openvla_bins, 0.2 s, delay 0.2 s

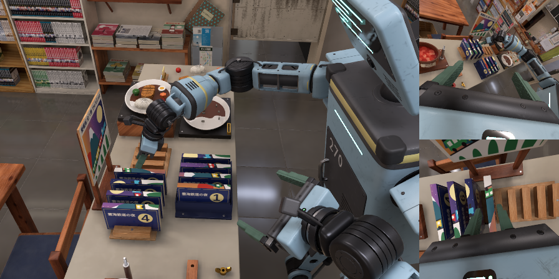R -235 71 1184, -43 71 56, -6 -64 77, 33. L 101 113 647, -52 -17 84, 64 -73 25, 110. Base. Camera 977, 2 -77 -64

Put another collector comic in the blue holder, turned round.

128 129 128 128 129 129 78 128 128 128 128 128 128 255 128 128 128
